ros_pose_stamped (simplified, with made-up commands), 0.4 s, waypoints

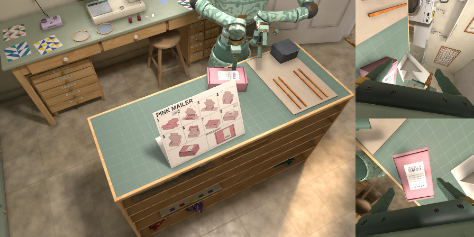R 606 -154 181, 0 2 -100, 100 -8 0, 110. L 557 14 193, 94 -16 -30, 30 -5 95, 110. Base. Camera 1715 -478 1220, -59 0 -81, 6 100 -4
right_pose: {position: {x: 0.6060, y: -0.1535, z: 0.1806}, orientation: {x: -0.734, y: -0.680, z: -0.006, w: 0.005}}
right_gripper: {position: 0.1099}
left_pose: {position: {x: 0.5570, y: 0.0137, z: 0.1931}, orientation: {x: 0.616, y: 0.519, z: 0.380, w: 0.453}}
left_gripper: {position: 0.1098}
base: {forward: 0.0000, left: 0.0000, turn_left: 0.000}

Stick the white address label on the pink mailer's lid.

right_pose: {position: {x: 0.6050, y: -0.1656, z: 0.2036}, orientation: {x: -0.734, y: -0.679, z: -0.005, w: 0.006}}
left_pose: {position: {x: 0.5570, y: 0.0138, z: 0.1931}, orientation: {x: 0.616, y: 0.519, z: 0.381, w: 0.453}}
left_gripper: {position: 0.1100}
base: {forward: -0.0001, left: 0.0001, turn_left: 0.000}
